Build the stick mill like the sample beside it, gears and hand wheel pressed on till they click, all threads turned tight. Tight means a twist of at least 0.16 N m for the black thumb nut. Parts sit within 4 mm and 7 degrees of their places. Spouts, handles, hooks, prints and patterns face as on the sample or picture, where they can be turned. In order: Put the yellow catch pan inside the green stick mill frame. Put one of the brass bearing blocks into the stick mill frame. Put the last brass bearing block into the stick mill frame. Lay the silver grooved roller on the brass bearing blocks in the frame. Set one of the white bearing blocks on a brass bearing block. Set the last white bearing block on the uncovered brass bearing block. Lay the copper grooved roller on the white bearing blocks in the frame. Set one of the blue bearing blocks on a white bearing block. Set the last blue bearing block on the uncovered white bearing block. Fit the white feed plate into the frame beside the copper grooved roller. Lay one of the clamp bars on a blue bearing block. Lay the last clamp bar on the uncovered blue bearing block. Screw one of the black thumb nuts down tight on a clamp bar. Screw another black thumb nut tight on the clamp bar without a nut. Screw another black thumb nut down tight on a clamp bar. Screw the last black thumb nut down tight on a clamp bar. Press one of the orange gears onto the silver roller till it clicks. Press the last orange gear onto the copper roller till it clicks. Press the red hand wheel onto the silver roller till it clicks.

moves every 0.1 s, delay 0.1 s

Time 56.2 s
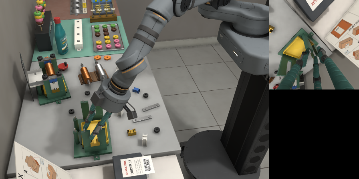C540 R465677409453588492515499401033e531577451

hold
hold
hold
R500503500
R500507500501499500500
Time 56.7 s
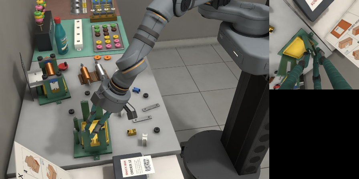C540 R465677409453588492515499401025e531577451

R500513500
R500517500
R499518500
R500517500
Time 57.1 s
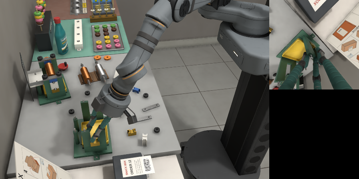C540 R465683409454588493516500401025e530581450

R500515500
R500513498
R500512499
R500514499
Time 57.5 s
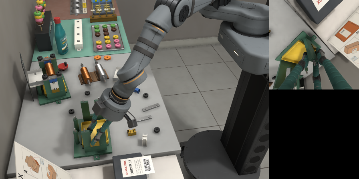C540 R465686409453588493516500401025e530585450

hold
R500514499
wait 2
R500508499
R500502499501500498511
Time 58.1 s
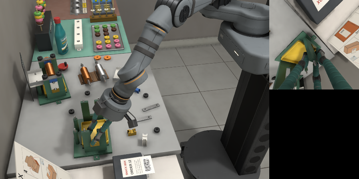C540 R465687409452588492516500401025e530586450

R500501499
hold
hold
R500500500
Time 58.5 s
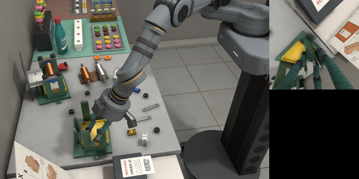C540 R465687409454588492516500401036e530584450

hold
hold
R500495499
R500486499
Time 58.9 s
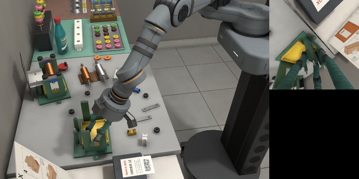C540 R465687409454588493516500401036e530584450

R500471500
R501460502
R504455504501499500500
R510458507502496500503
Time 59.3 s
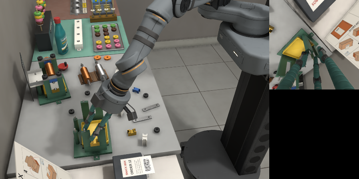C540 R465675409454588492516500401037e531575451

R520471513504492500500
R529486519506489500500
R535504523507486500500
R537519524508483501500
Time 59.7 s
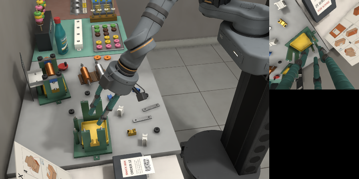C540 R471662413454588492524504403040e538562457

R536532523508482501500
R533538521508483501500
R530541518507485501500
R525539515506487501500
